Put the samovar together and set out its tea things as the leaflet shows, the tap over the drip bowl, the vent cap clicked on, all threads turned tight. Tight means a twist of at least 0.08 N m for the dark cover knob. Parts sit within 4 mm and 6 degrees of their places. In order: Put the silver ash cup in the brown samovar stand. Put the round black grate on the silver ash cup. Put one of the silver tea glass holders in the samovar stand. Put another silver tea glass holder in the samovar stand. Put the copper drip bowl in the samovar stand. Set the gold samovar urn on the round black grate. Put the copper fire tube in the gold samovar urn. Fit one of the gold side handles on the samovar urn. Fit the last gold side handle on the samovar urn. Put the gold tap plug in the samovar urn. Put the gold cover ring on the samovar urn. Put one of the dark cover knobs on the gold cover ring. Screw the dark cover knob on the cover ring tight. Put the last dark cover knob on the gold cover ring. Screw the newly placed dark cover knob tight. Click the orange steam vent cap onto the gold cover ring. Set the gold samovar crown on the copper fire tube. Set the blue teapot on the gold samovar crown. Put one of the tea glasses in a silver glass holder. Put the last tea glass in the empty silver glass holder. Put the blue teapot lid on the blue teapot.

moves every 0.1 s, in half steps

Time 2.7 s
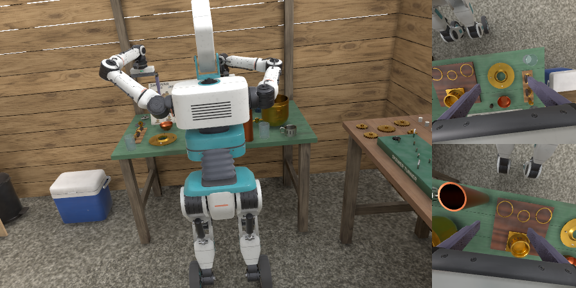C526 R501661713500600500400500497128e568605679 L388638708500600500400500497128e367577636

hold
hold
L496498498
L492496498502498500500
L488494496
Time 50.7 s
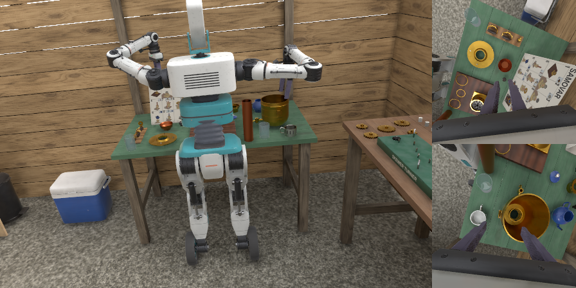C526 R588659728486598511485487598094e610606648 L398629766500600500449500586024e354578708

R537572400492582518500
R531588410490576516500
R525596424490568514500e453512422
R519596440492554512500e461518446
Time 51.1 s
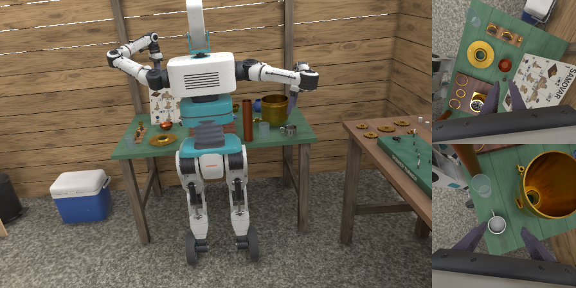C526 R596680706480597514548496588094e599609624 L398629766500600500449500586024e354578708

R514588456494538510500e474514466
R508564474496520504500e488504484
R504540486498508500500e494504492
R502518494
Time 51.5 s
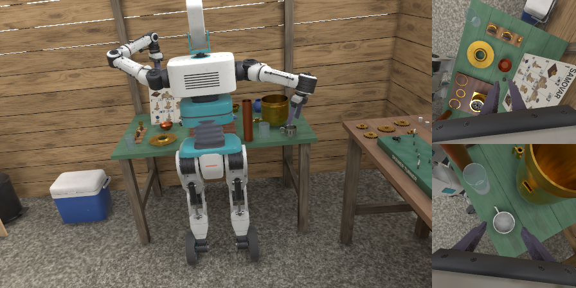C526 R597692701479597515559500581094e595612619 L398629767500600500449500586024e354578708

R502504498500500500500
R500500500
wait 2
R498502500500502500500
R498506500500508500500
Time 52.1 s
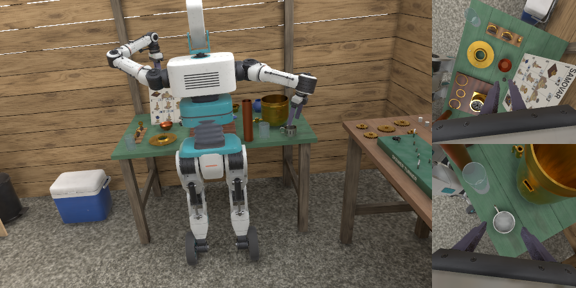C526 R598693701479597515560500580094e595612619 L398629767500600500449500586024e354578708

R498510502500514500500
R496516502500518500500
R494528504500514500500
R490540506500508500500e502514506
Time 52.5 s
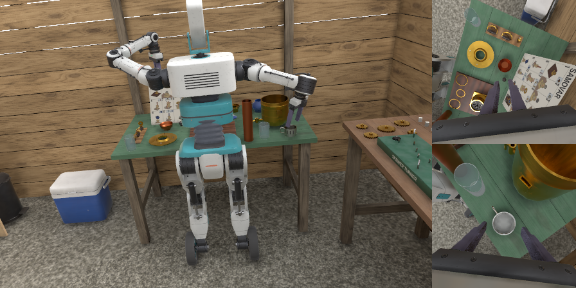C526 R597696701481597517568500574094e595612619 L398629767500600500449500586024e354578708

R490546508
R492546510
R492546508
R492544508e508514516
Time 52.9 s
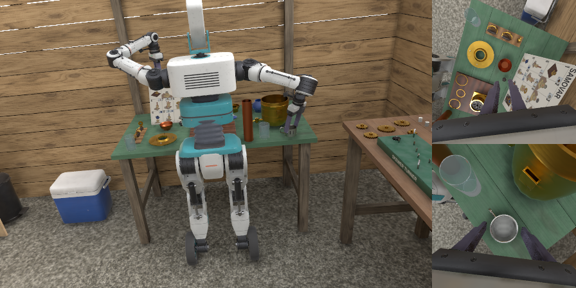C526 R594707703481597518569500572094e597615622 L398629767500600500449500586024e354578708

R494532506
R496520504
hold
hold
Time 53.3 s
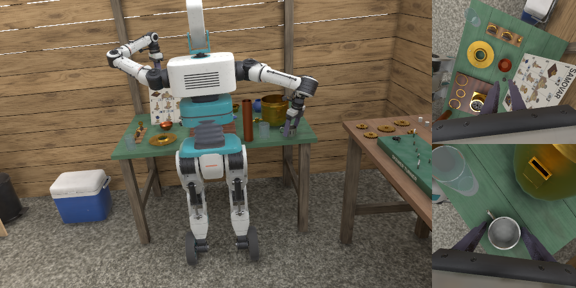C526 R593712704481597518569500572094e598617624 L398629767500600500449500586024e354578708

hold
R500500500500500500472
hold
hold
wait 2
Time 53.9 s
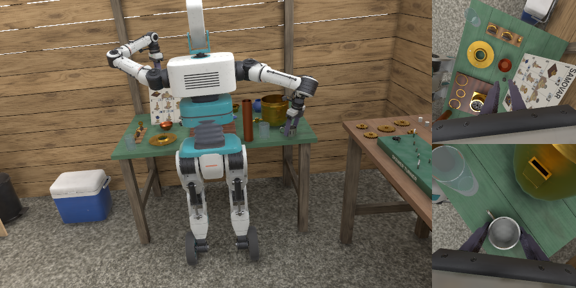C526 R593712704481597518569500572071e598617624 L398629767500600500449500586024e354578708

hold
hold
hold
R500500500500500500493
R500500500500500500504
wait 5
R500492500
R500478500
R498454500e492492486
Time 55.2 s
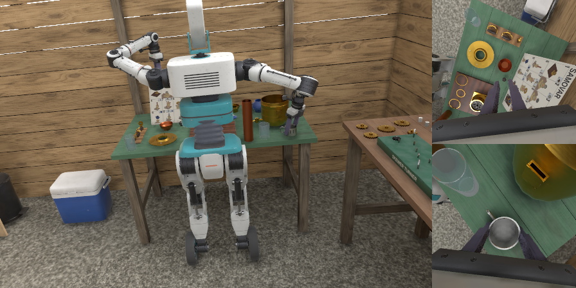C526 R594711704481597518569500572071e598616624 L398629767500600500449500586024e354578708

R496428502e490488482
R490400508e492482482
R482384514e496484488
R468380520e504488502
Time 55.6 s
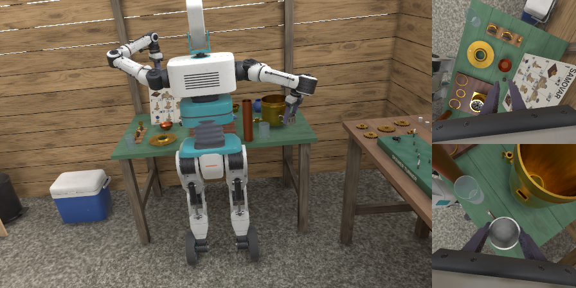C526 R591690706482597518569500572071e596613620 L398629767500600500449500586024e354578708

R456384528500496502500e516488520
R442392537500480500500e532490544
R430402543500460500500e547488574
R418414547500442502500e555484597
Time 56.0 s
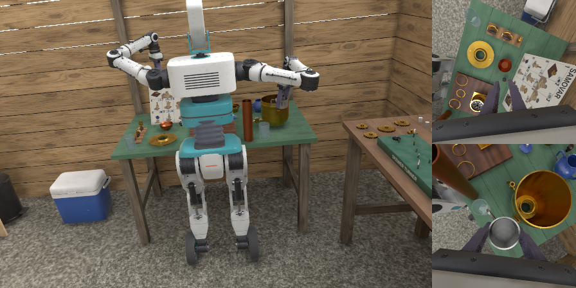C526 R582669712481597516562499579071e602610629 L398629766500600500449500586024e354578708

R406428547500430502500e555478617
R398442547500422502500
R390456545500414502500
R384472541500408502500
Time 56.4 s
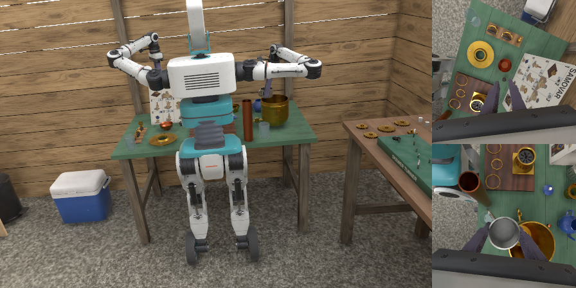C526 R561654721475597503512500599071e612603659 L398629767500600500449500586024e354578708

R380488531500404502500e494452668
R380504519502402502500e474454662
R382518507502400502500e452462661
R388534491502400502500e434476651
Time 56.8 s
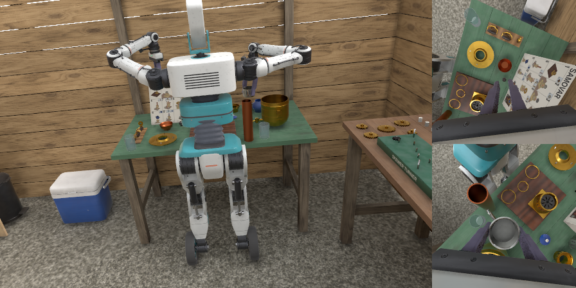C526 R532653727481597483434501575071e606594696 L398629766500600500449500586024e354578708

R394548477500398502500
R406562461500400502500
R417574449500402502500 L500498500
R433586443502406502500e399530593
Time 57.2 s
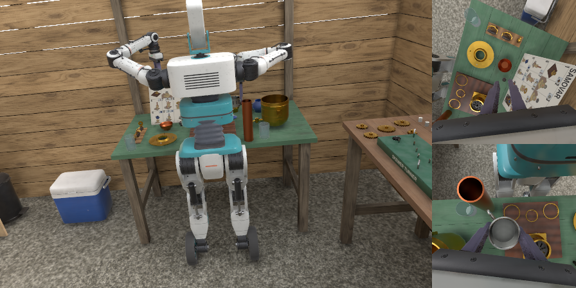C526 R511666719499596474400501509071e586595724 L398629767500600500449500586024e354578708

R449594441502410502500
R463604446500418502500
R476610456500428502500
R486604472500442502500
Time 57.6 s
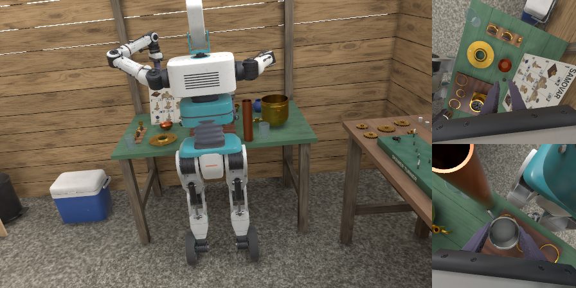C526 R503689707514596478414500449071e565607737 L398629767500600500449500586024e354578708

R494590484500456502500
R498564492500472500500
R500538498500484500500
R500518502
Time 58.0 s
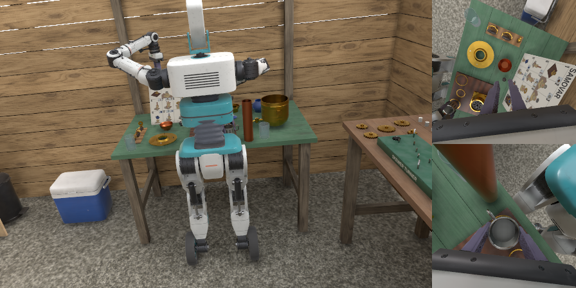C526 R502704705519596481429500429071e558616739 L398629767500600500449500586024e354578708

hold
hold
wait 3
R502502500
R502508500500498500500
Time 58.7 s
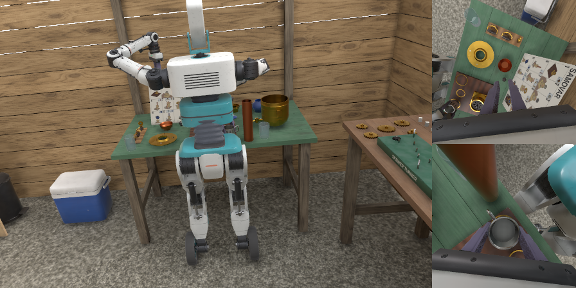C526 R502705705519596481429500429071e558616739 L398629767500600500449500586024e354578708

R502510500
R500508500
R500508500
R500508498
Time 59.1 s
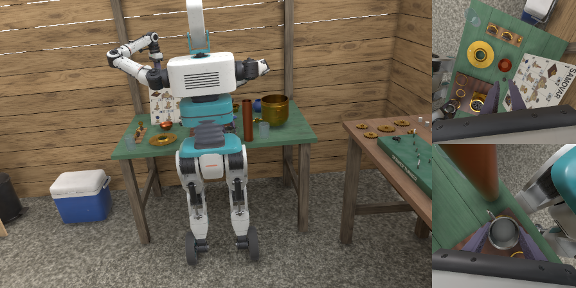C526 R502707705519596482430500429071e557618738 L398629767500600500449500586024e354578708

R500508498
R500508500
hold
hold
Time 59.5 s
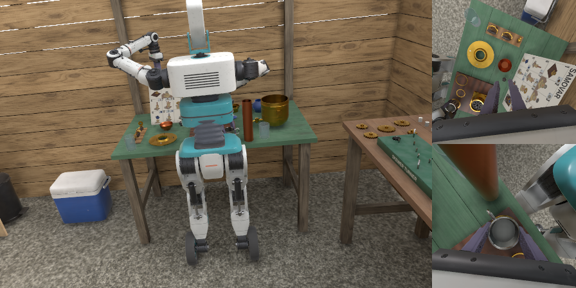C526 R502708705519596482430500428071e557618738 L398629767500600500449500586024e354578708

R500500500500500500515
hold
hold
hold
hold
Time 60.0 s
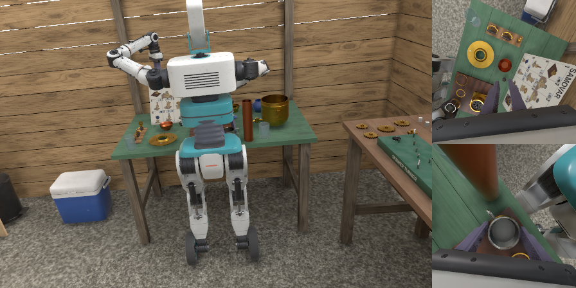C526 R502708705519597482430500428086e557618738 L398629767500600500449500586024e354578708

hold
R498492502
R496480504
R492462506
R490448510e496466508
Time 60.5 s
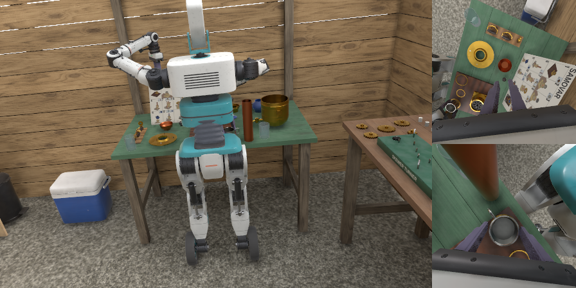C526 R501704706519597482430500429086e557616739 L398629767500600500449500586024e354578708

R490446510e494464508
R490452512502502500500e500470506
R492460528504514500500e508470502
R497468552510530498504
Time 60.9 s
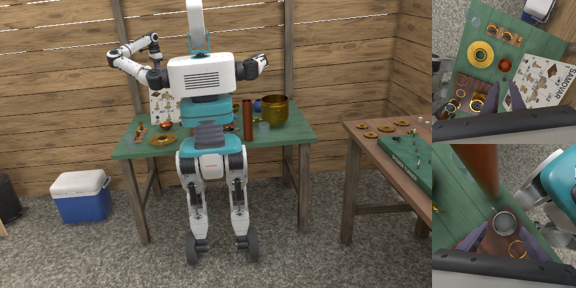C526 R499693709518597483427501432086e557609740 L398629767500600500449500586024e354578708

R497470582518552498500
R497468608526574500507
R497470618528590502500
R499474618530596504500
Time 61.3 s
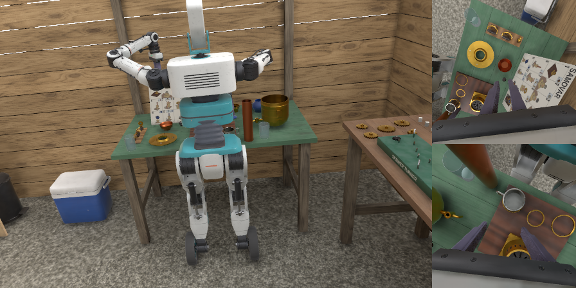C526 R498686731511599492403509478093e564603738 L398629767500600500449500586024e354578708

R499480612528600508500
R499482606526602512500
R499488604524602516500
R497490602524602520500e516498492
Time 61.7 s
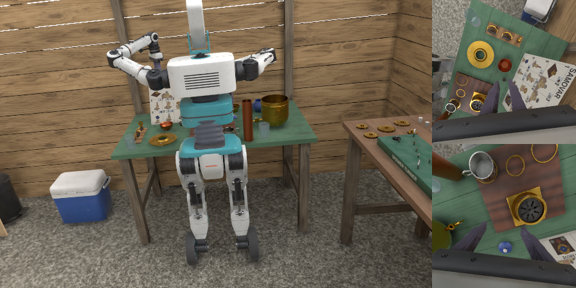C526 R498683752503600504410501544093e569602736 L398629767500600500449500586024e354578708

R495494598520600524500
R493494600516600528500
R489498600514600532500
R485500602512600534500
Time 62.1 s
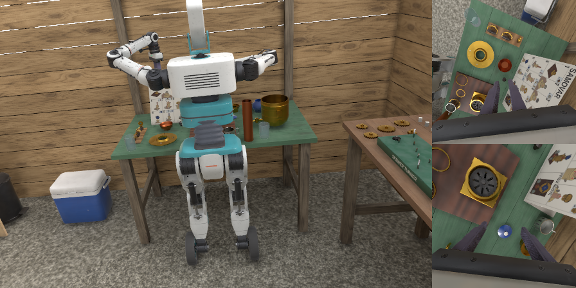C526 R496681777492598521477478595093e570604735 L398629767500600500449500586024e354578708

R481502602510598538500
R479506606508596542500
R475514614506594546500
R471524616505590548500
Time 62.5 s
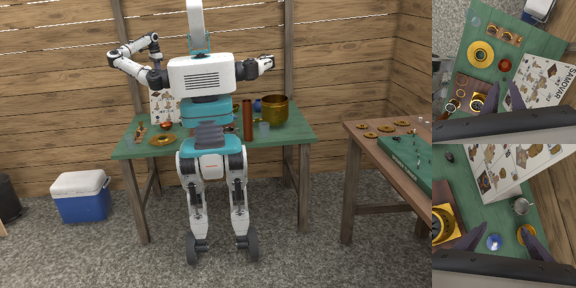C526 R492683800483592534553479582093e566612737 L398629767500600500449500586024e354578708

R471536604502578542500
R473542588502560536500
R479538558502538524500
R486530530502520514500
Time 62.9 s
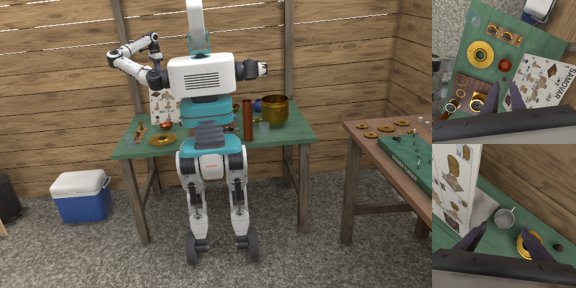C526 R487691819478588543588498548093e555621738 L398629767500600500449500586024e354578708

R492514512502508506500
hold
R498500500
hold
hold
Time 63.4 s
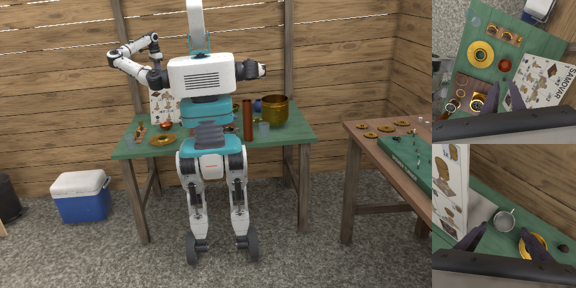C526 R485693821477587545589500545093e554622738 L398629767500600500449500586024e354578708

R500502500
R500506502
R498512504
R496518508
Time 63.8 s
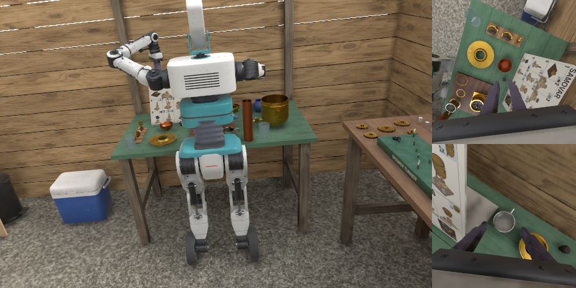C526 R485694821477587545589500545093e553623738 L398629767500600500449500586024e354578708

R492530514
R488540518
R488544522
R488544524
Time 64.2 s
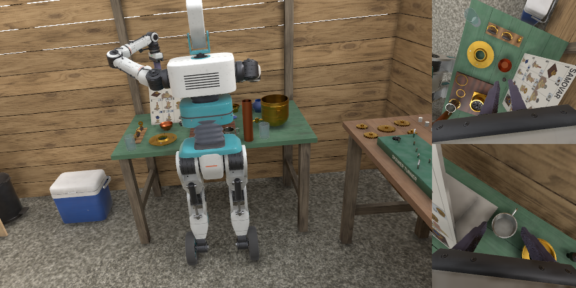C526 R483703825477587544589500545093e546627739 L398629767500600500449500586024e354578708

R490544522
R490538520
R492528516
R494518510
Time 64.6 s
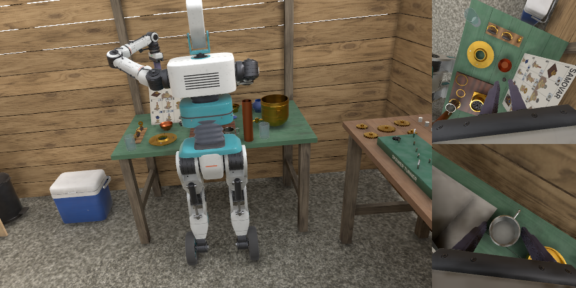C526 R481711829477587544589500545093e535630738 L398629767500600500449500586024e354578708

R498508506
hold
hold
R500500500500500500473
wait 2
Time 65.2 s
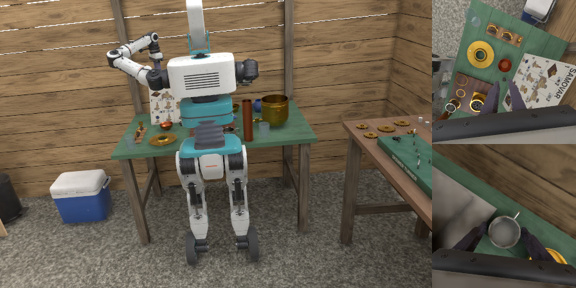C526 R481712830477587545589500545093e533631738 L398629767500600500449500586024e354578708

hold
hold
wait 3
R500500500500500500493
R500500500500500500504
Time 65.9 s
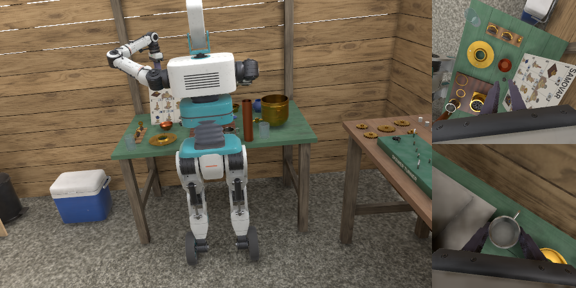C526 R481712830477587545589500545071e533631738 L398629767500600500449500586024e354578708

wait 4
R500492500
R500482500
R502466496
R504454488500498500500
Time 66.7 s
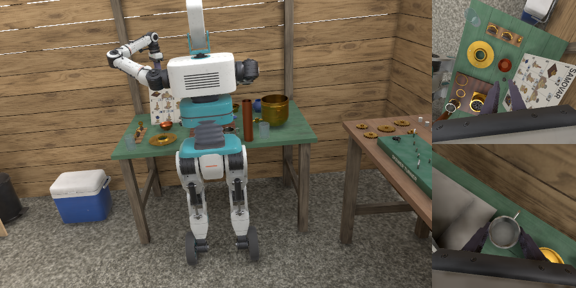C526 R481708829477587545589500545071e536629739 L398629767500600500449500586024e354578708

R512446466500492500500
R521442438500486500500
R527442412498478500500e618468481
R525446392498470500500e616468471
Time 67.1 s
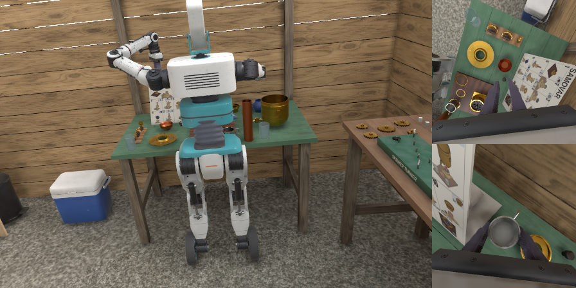C526 R485696817473586543584499554071e556623737 L398629767500600500449500586024e354578708

R519450382498464500500e606472463
R513456376498460500500e592476459
R503460374498456500500
R493466372498454500500
